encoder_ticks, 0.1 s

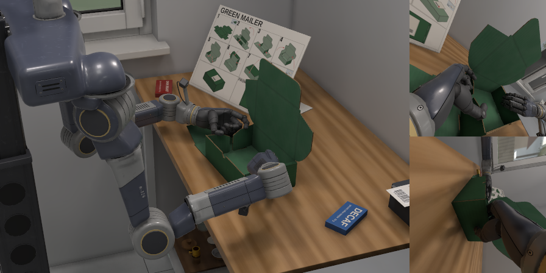R joints 38 20 -31 84 72 -79 -120, 524 -128 845, 63 32 -71, -22 95 24, 5, tips 11 40 122, 20 60 125, 4 60 125, -13 61 122, -28 58 110. L joints 19 10 -5 76 87 -62 -5, 529 97 878, 7 -99 -11, -100 -7 1, 46, tips 15 -3 116, 15 -84 117, 6 -44 74, -10 -40 66, -21 -39 60. Torso joints 565. Base. Camera -191 -1319 1769, 35 79 -50, 91 -41 0
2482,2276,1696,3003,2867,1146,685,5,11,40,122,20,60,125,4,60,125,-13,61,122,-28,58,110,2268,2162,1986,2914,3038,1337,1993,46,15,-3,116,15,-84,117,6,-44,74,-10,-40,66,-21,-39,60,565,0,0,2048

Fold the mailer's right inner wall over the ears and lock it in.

2476,2274,1694,2970,2865,1157,664,0,16,48,119,20,53,123,4,56,124,-12,59,121,-28,59,110,2266,2161,1986,2900,3043,1338,1979,50,8,1,114,12,-85,117,6,-44,74,-10,-40,66,-21,-39,60,564,0,0,2048
